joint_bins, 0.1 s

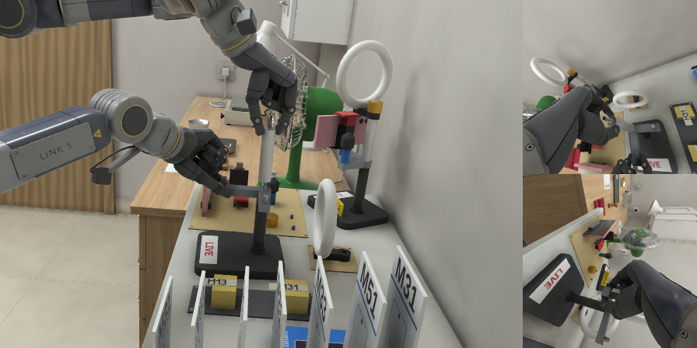R joints 22 55 -76 91 53 -43 -62, 546 87 133, 74 19 -64, -25 97 0, 6, tips 15 32 124, 16 62 126, 7 45 62, -10 43 56, -22 41 51. L joints 16 100 -88 72 61 -95 88, 613 100 247, 1 0 -100, -83 -56 -1, 8, tips 16 -31 124, 16 -63 125, 7 -45 63, -10 -43 56, -22 -42 51. Torso joints 585. Camera 733 -658 453, -15 92 -35, 98 20 9

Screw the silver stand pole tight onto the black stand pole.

128 128 128 128 128 128 128 0 128 128 128 128 128 128 128 128 128 128 128 128 128 128 128 129 127 128 129 127 128 129 0 128 128 128 128 128 128 128 128 128 128 128 128 128 128 128 128
